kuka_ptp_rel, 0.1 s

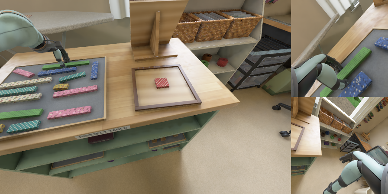R joints 152 114 -70 133 -138 150 -158, 405 -334 985, -1 10 -99, 82 -56 -7, 81, tips 13 -10 103, 18 89 104, 3 90 105. L joints 117 75 -88 70 99 -68 59, 768 366 801, 0 0 -100, -98 -22 0, 32, tips 13 -17 104, 18 -62 105, 4 -62 105. Torso joints 35. Base. Camera 325 0 1092, 64 0 -77, 0 -100 0

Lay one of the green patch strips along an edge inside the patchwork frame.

R: PTP_REL {A1 -0.02, A2 -0.05, A3 -0.03, A4 -0.02, A5 0.00, A6 -0.03, A7 0.05}
L: PTP_REL {A1 -0.20, A2 0.00, A3 0.00, A4 0.02, A5 -0.13, A6 0.22, A7 -0.02}
L: GRIP(32.3)
